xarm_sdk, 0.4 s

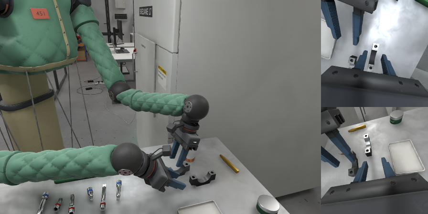R 836 -207 916, 58 52 -62, 66 -75 0, 40. L 800 -124 928, -20 -23 -95, -74 67 -1, 40. Camera 963 -696 1412, -34 84 -42, 92 39 3
right.set_servo_cartesian([836.0, -207.3, 916.2, -179.6, -51.7, 41.3])
right.set_gripper_position(309)
left.set_servo_cartesian([799.9, -124.2, 928.1, -179.3, -17.9, -132.6])
left.set_gripper_position(311)

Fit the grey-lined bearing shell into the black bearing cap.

right.set_servo_cartesian([835.2, -206.9, 917.1, -179.6, -51.7, 41.3])
left.set_servo_cartesian([799.8, -124.7, 915.5, -180.0, -20.4, -132.9])
